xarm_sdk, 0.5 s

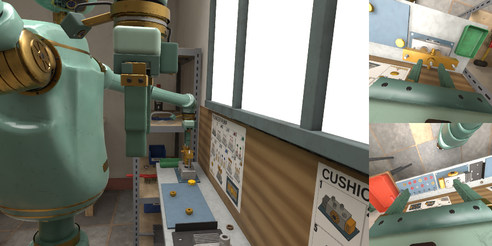R 276 -401 414, 0 0 -100, 0 100 0, 110. L 452 532 177, 0 1 -100, -6 100 1, 39. Base. Camera 299 -715 480, 11 98 -16, 99 -10 3
right.set_servo_cartesian([276.4, -401.1, 414.3, -180.0, 0.0, 180.0])
right.set_gripper_position(850)
left.set_servo_cartesian([451.9, 532.0, 177.5, 179.7, -0.2, -176.7])
left.set_gripper_position(305)
base.move(0.0, 0.0, 0.0)

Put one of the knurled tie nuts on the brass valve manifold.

right.set_servo_cartesian([276.4, -401.3, 414.3, -180.0, 0.0, 180.0])
left.set_servo_cartesian([423.8, 448.4, 192.2, 180.0, -0.2, -162.2])
base.move(-0.1, -0.1, 0.0)
